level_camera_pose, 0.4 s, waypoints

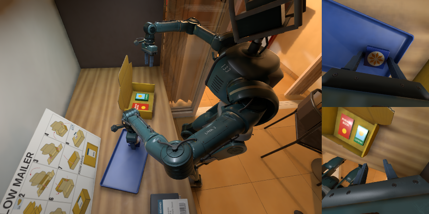R -46 557 886, -2 98 -21, -60 16 78, 44. L -94 725 408, 1 100 0, 6 0 100, 72. Base. Camera 743, 4 74 67, 100 -6 0
R489639471498598479440516578044 L476681352501600500506500600072 B500500500

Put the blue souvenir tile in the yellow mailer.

L476681352500600500506500600060
